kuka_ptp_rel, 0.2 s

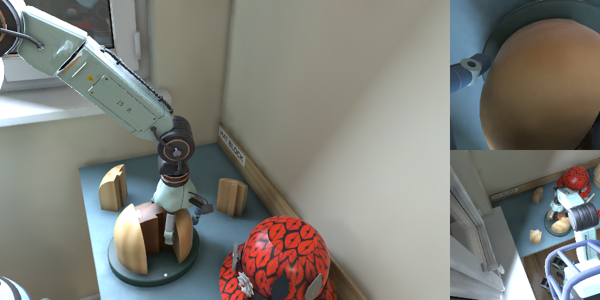R joints 43 12 117 12 43 167, 287 -280 66, 1 0 -100, -79 61 -1, 71, tips 0 -48 146, 35 23 146, -35 23 145. Torso joints 159. Base. Camera -171 -589 685, 75 33 -57, 45 -89 9

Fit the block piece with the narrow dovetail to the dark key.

PTP_REL {A1 0.84, A2 -3.83, A3 -2.57, A4 -0.95, A5 6.42, A6 0.70}
GRIP(114.0)
SET_thumb({thumb_x 0.0, thumb_y -21.5, thumb_z -0.1})
SET_index({index_x 23.8, index_y 11.9, index_z 0.0})
SET_middle({middle_x -23.9, middle_y 11.9, middle_z -0.4})
